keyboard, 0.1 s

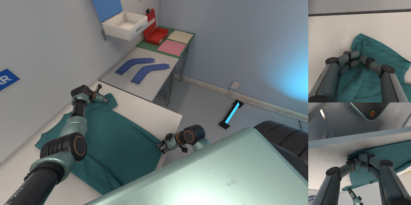R 38 668 191, -54 84 5, -41 -21 -89, 0, tips 0 -5 142, 12 6 143, -12 8 145. L -355 668 514, 9 86 50, 89 16 -42, 0, tips 0 9 143, 12 -8 145, -12 -8 143. Base. Head -22 54. Camera 1486, 0 81 59, 100 0 0

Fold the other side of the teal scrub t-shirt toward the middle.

R> z2 thumb 0 -3 1 index 0 2 1 middle 0 1 1 L> z6 thumb 0 2 1 index 0 -2 0 middle 0 -2 1
